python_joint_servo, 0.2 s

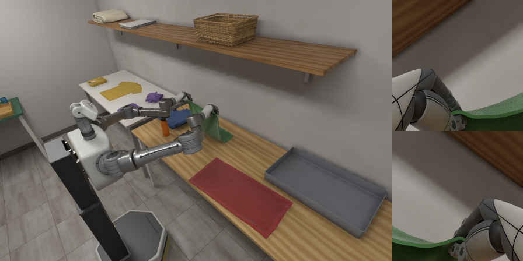R joints 91 52 -102 92 -6 -50 120, 854 -123 315, 74 8 -67, 67 7 74, 0, tips 18 49 133, 21 61 136, 5 56 135, -11 52 132. L joints 62 45 -57 95 -6 -57 81, 845 152 314, 74 -3 -67, -67 2 -74, 0, tips 18 -45 132, 18 -59 135, 5 -57 135, -11 -52 132. Torso joints 692. Base. Camera -20 -1131 1131, 46 67 -58, 78 -62 -9
right.servo_j([1.590, 0.913, -1.788, 1.606, -0.102, -0.867, 2.100])
right.gripper.move(0.000)
right.move_thumb(0.018, 0.049, 0.133)
right.move_index(0.021, 0.061, 0.136)
right.move_middle(0.005, 0.056, 0.135)
right.move_ring(-0.011, 0.052, 0.132)
left.servo_j([1.076, 0.779, -0.995, 1.652, -0.105, -0.989, 1.419])
left.gripper.move(0.000)
left.move_thumb(0.018, -0.045, 0.132)
left.move_index(0.018, -0.059, 0.135)
left.move_middle(0.005, -0.057, 0.135)
left.move_ring(-0.011, -0.052, 0.132)
torso.move(0.692)
base.move(0.000, 0.000, 0.000)

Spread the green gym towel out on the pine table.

right.servo_j([1.560, 0.934, -1.794, 1.696, -0.115, -0.931, 2.094])
right.move_thumb(0.021, 0.075, 0.119)
right.move_index(0.021, 0.039, 0.126)
right.move_middle(0.006, 0.050, 0.131)
left.servo_j([1.025, 0.795, -1.001, 1.737, -0.118, -1.044, 1.421])
left.move_thumb(0.021, -0.071, 0.119)
left.move_index(0.021, -0.040, 0.127)
left.move_middle(0.006, -0.049, 0.130)
